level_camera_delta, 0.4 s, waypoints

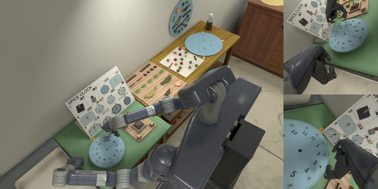R -265 1211 681, 13 99 4, -86 9 50, 29, tips 16 17 107, 16 77 108, 6 44 74, -10 40 66, -21 39 59. L -407 1179 449, 0 100 0, -5 0 -100, 9, tips 17 -30 106, 18 -64 108, 6 -44 74, -10 -40 66, -21 -39 59. Base. Camera 1296, -5 77 63, 100 7 0

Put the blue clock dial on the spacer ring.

R501510501500500500501t500500500i500500500m500500500l500500500 L500510500500500500499t500500500i500500500m500500499r500500500l500500500 B500500500
